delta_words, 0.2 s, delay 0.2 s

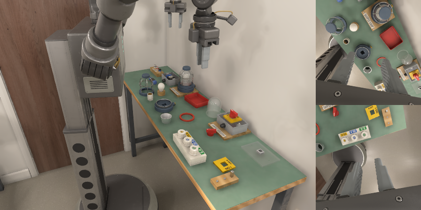R 142 278 754, 3 100 2, 29 2 -96, 24. L 92 289 1392, 0 100 0, 92 0 -39, 48. Base. Camera 1585, -1 50 87, 100 2 0

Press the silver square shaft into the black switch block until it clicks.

R right 2 up 7 near 60 tipaway 5 cw 10 tipright 5 L right 0 B500500500
